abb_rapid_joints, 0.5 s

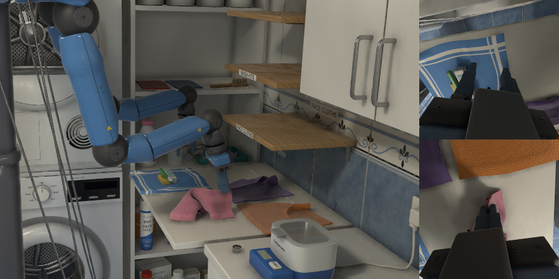R joints -11 8 98 -3 -92 13, 529 -143 89, 24 -1 -97, -5 -100 0, 4. L joints 10 20 81 0 -101 57, 550 299 79, 0 0 -100, 92 -39 0, 45. Torso joints 804. Base. Camera -122 -1687 677, 35 90 -25, 94 -35 3
T_ROB_R: MoveAbsJ [-10.7,7.9,98.0,-3.1,-92.5,12.9], vmax, fine, tool0;
T_ROB_R: g_MoveTo 4.1;
T_ROB_L: MoveAbsJ [10.1,19.9,80.7,0.1,-100.7,56.9], vmax, fine, tool0;
T_ROB_L: g_MoveTo 45.2;
Set_torso [804.2];
Set_base [0.0,0.0,0.0];

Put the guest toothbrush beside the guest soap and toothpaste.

T_ROB_R: MoveAbsJ [-9.6,14.1,81.9,-1.9,-86.5,12.2], vmax, fine, tool0;
T_ROB_R: g_MoveTo 2.2;
T_ROB_L: MoveAbsJ [11.3,23.3,72.5,0.1,-96.0,72.2], vmax, fine, tool0;
Set_base [0.1,0.0,0.0];
